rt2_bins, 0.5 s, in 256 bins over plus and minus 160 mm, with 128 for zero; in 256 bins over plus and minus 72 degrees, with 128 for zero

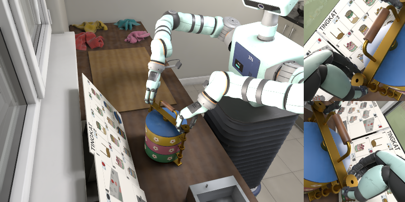R 550 71 213, 0 -1 -100, 61 79 -1, 21, tips 12 22 104, 18 56 105, 3 56 105. L 477 246 211, -1 0 -100, -100 -9 1, 21, tips 13 -21 104, 18 -55 105, 3 -53 105. Base. Camera 777 778 796, -24 -75 -62, -96 26 5

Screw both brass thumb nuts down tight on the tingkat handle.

0 129 128 128 128 128 37 235 128 129 128 128 127 128 128 128 128 128 129 128 128 128 40 238 128 128 128 128 128 128 128 128 128 128 128 128
